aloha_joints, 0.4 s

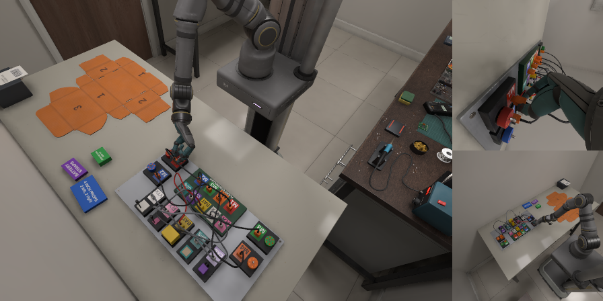R joints 29 45 21 119 -70 -42 -50, 525 61 48, 79 4 -61, -1 100 5, 5, tips 12 26 104, 13 50 105, 6 38 53. Torso joints 581. Base. Camera 748 437 696, -45 -36 -82, -67 74 5
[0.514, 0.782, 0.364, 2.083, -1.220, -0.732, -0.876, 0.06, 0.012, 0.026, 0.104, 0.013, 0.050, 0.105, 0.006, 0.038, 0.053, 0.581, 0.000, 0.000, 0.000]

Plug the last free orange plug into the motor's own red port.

[0.509, 0.784, 0.360, 2.080, -1.217, -0.721, -0.883, 0.00, 0.017, 0.046, 0.097, 0.017, 0.030, 0.097, 0.006, 0.038, 0.053, 0.581, 0.000, 0.000, 0.000]
